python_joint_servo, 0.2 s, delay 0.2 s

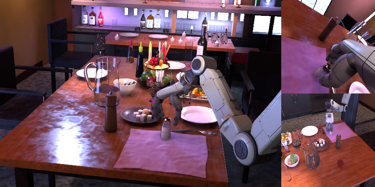R joints 23 25 100 19 -92 -26, 669 -156 82, 0 0 -100, 99 17 0, 56, tips 20 18 149, 27 94 150, 5 93 150, -16 94 145. Torso joints 533. Camera -129 836 639, 65 -68 -34, -72 -70 4
arm.servo_j([0.396, 0.443, 1.740, 0.333, -1.612, -0.455])
arm.gripper.move(0.056)
arm.move_thumb(0.020, 0.018, 0.149)
arm.move_index(0.027, 0.094, 0.150)
arm.move_middle(0.005, 0.093, 0.150)
arm.move_ring(-0.016, 0.094, 0.145)
torso.move(0.533)

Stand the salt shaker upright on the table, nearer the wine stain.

arm.servo_j([0.395, 0.414, 1.705, 0.332, -1.549, -0.476])
arm.gripper.move(0.052)
arm.move_thumb(0.020, 0.020, 0.149)
arm.move_index(0.027, 0.092, 0.150)
arm.move_middle(0.005, 0.091, 0.150)
arm.move_ring(-0.016, 0.093, 0.145)
